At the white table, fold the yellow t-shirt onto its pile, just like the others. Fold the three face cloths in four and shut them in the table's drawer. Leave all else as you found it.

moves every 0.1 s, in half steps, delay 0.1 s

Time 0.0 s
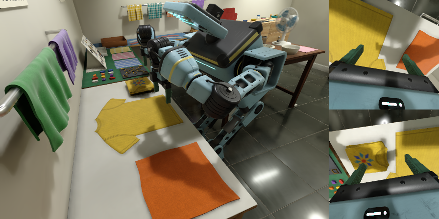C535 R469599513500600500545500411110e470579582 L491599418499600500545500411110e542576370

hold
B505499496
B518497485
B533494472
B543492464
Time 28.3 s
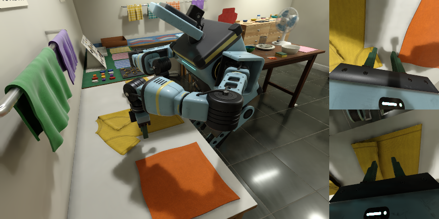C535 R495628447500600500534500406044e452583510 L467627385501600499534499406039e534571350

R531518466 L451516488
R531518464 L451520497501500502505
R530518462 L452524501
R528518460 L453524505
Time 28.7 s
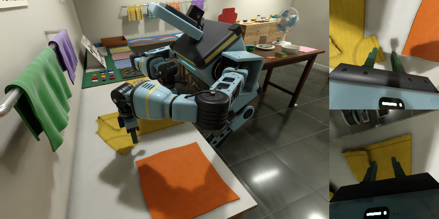C535 R500632441500600501534500406041e456584503 L458630383501600500534500406043e529573353

R526518459 L456524510500500500497e461506526
R524518461 L458524512e460504527
R522518462 L462524511
R514510475 L475516508
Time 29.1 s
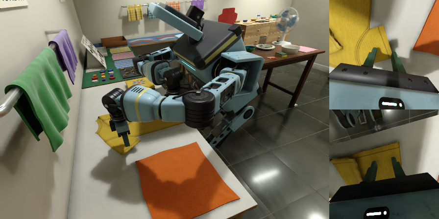C535 R506636432500600501534501406041e461587495 L449636385501600500534500406041e521575358

R506504491
hold
hold
hold
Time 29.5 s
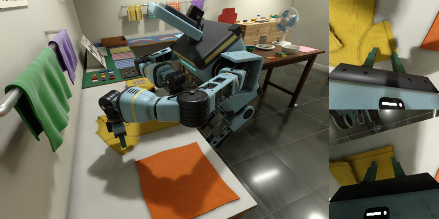C535 R508637429500600500534500406041e463587492 L446638386501600500534500406041e518576360

hold
R502506500 L499504498
R501512502 L499510496
R503518503 L499516496
R504520501 L497518495
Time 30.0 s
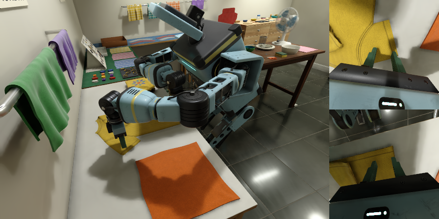C535 R508639430500600500534500406041e463589492 L445639385501600500534500406041e518577360

R504518501498498500500 L497516495
R504514501 L497514495
R502508500
hold
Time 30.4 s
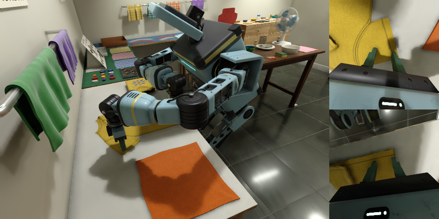C535 R509642430500600499535499406041e463590493 L445642384501600500534500406041e518578361

L500500500500502502500
hold
L500500500500500500500
hold
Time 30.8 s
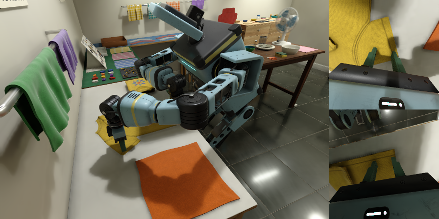C535 R509642430500600499535499406041e463590492 L445642384500600500534500406041e518579360

R500502500 L500504500
R500504500 L500506500
R500506500 L500506500
R500506500 L500506500
R500506500 L500508500
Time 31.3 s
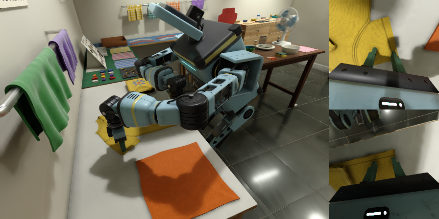C535 R509643430500600499535499406041e463591492 L445643384500600500534500406041e518579361

R500508500
hold
R500506500
hold
R500504500500500500494 L500508500500500500494
R500506502
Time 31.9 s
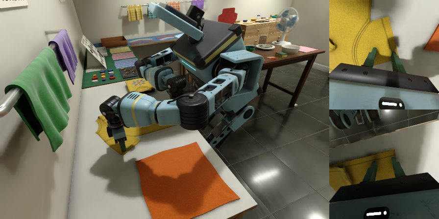C535 R509643430500600500535500406039e463591492 L445643384500600500534500406040e518579361

R499506504500500500496 L500508502500500500496
L499506504
R497506503500500498496 L499508504500500498496
R497506505 L499508506
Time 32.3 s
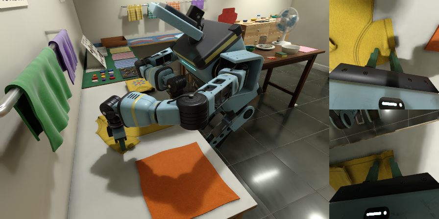C535 R509643430500600500535500406028e463591493 L445643385499600499534500406028e518579361

R497506505500502500496 L499506506500500500495
R497506505
R497506505500500500496 L499508504500500500497
R497506505 L499508506
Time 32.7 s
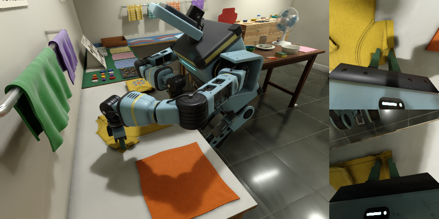C535 R509643431500600500534500406019e463591493 L444643385499600499534500406020e517579361

R497506505500500500496 L499508506500500498495
R497506505 L499508506
R497506505500500500496 L499506504502500500496
L499508504
